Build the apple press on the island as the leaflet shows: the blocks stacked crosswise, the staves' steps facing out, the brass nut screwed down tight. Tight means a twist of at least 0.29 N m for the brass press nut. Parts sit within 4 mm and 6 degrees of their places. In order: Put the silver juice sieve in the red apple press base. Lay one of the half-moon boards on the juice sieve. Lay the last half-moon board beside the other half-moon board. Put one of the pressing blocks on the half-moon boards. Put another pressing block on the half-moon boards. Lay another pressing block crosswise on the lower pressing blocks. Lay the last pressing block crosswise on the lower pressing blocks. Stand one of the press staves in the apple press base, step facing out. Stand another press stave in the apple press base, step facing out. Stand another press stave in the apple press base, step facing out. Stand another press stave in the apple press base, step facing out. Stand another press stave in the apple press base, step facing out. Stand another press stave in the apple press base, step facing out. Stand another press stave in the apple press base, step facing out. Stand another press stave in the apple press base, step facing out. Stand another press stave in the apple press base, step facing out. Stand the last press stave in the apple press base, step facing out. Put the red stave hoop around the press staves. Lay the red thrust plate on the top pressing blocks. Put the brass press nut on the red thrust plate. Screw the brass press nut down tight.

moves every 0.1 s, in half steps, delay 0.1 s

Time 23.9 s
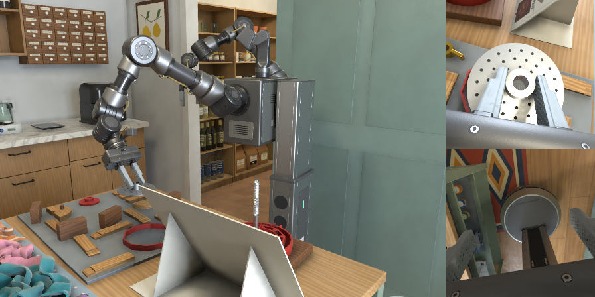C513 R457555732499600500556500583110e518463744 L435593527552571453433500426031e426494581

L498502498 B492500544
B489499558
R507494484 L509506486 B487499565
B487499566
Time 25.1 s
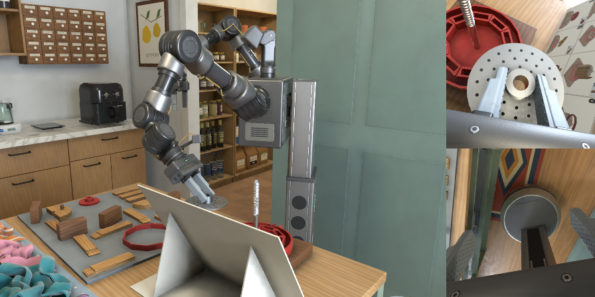C513 R448556699500600499528501596110e503463730 L490592497564571470459499409031e466492545

hold
hold
hold
hold
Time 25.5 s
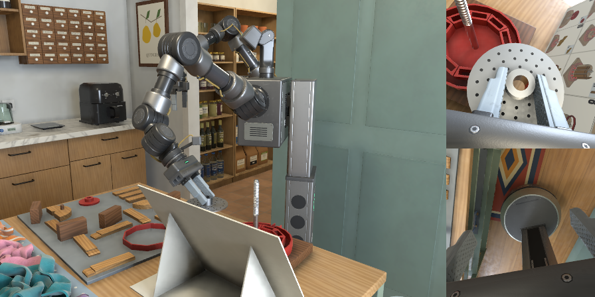C513 R449556697500600500528500596110e503463728 L491593495564571471459500409031e466494544

hold
hold
R493506516 L497488515
R493506516 L501482516498496500500
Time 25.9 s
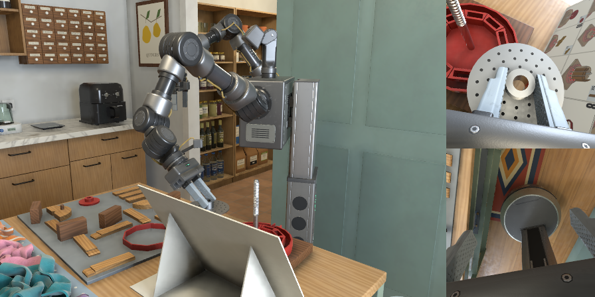C513 R449555695500600500528500596110e503463729 L491594493564571471459500409031e466493545

L512474510500492500500
L521468504502488502500
L533456502502486502500
L540448504500482502500
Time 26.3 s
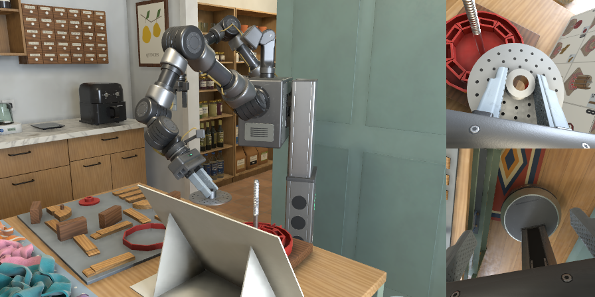C513 R448556698500600499528501596110e503463730 L494587497565572475464500407031e469489545

L551440510500478502500
L557438517500474502500
L562444524502470500500
L564452532502468498500
